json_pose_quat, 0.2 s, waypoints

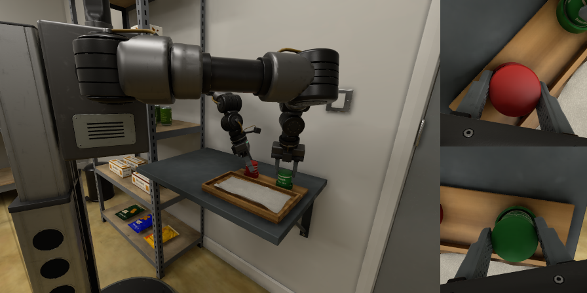R 628 -138 72, 18 18 -97, 70 -72 0, 50. L 566 -4 59, 37 -27 -89, -58 -81 0, 51. Base. Camera 71 -685 377, 43 86 -27, 90 -44 3
{"right": {"position": [0.628, -0.138, 0.072], "rotation": [0.049, -0.918, -0.374, -0.121], "gripper": 0.050}, "left": {"position": [0.566, -0.004, 0.059], "rotation": [0.072, 0.926, -0.298, 0.221], "gripper": 0.051}, "base": [0.000, 0.000, 0.000]}

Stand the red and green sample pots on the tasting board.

{"right": {"position": [0.629, -0.139, 0.070], "rotation": [0.050, -0.917, -0.374, -0.125], "gripper": 0.072}, "left": {"position": [0.566, -0.004, 0.058], "rotation": [0.069, 0.925, -0.303, 0.220], "gripper": 0.072}}
